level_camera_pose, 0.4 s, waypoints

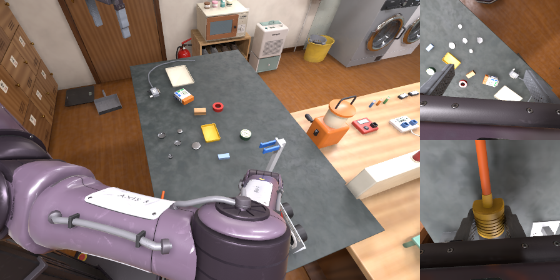R 172 718 236, 15 99 5, -32 0 95, 39. L -275 279 637, 0 100 0, -82 0 57, 110. Base. Camera 771, 2 78 63, 100 -3 0
R543680309515599505468500595039 L431570409500600500418500557110 B500500500

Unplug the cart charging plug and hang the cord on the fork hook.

R537656315555582518469501595030
